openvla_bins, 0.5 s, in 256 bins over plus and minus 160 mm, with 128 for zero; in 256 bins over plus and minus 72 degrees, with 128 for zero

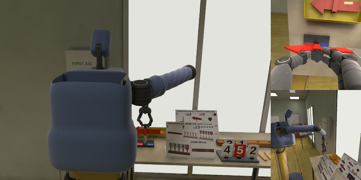R 88 319 2094, 0 97 26, 100 1 -3, 30, tips 0 -24 175, 15 28 178, -15 29 178. Base. Camera 1040, 1 -97 -25

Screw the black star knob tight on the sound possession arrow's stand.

130 128 130 127 220 152 26 128 128 128 128 128 128 128 128 128 128 128 128
